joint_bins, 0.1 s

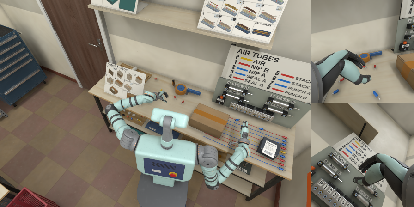R joints -3 11 55 133 89 -45 -27, 381 -488 218, 92 -12 -38, 37 -5 93, 24, tips 13 21 105, 17 58 106, 3 58 105. L joints 69 62 -45 122 74 -72 108, 520 76 226, 9 -58 -81, -99 0 -12, 32, tips 12 -17 104, 18 -61 105, 3 -61 106. Torso joints 219. Base. Camera -420 -67 1323, 62 16 -77, 20 -98 -4

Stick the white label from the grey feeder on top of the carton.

128 128 128 128 128 128 128 77 128 128 128 128 128 128 128 128 128 128 128 128 128 128 128 128 101 128 128 128 128 128 128 128 128 128 128 121 117 117
